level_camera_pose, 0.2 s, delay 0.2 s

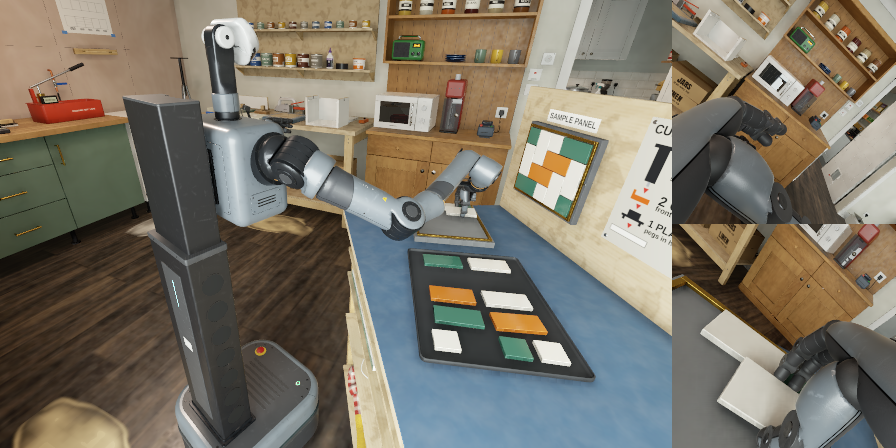R 456 467 1075, 3 99 13, 15 -13 98, 46, tips 16 12 123, 26 75 125, 6 75 125, -14 43 56. L -191 258 1397, 99 15 3, 2 7 -100, 96, tips 17 13 122, 29 -106 123, 6 -107 125, -18 -107 121. Base. Camera 509, 1 45 89, 100 -2 0
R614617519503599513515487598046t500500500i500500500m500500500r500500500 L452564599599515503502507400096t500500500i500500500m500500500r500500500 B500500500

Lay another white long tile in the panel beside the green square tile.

Rt500499500i500501500m500501500 L452565599
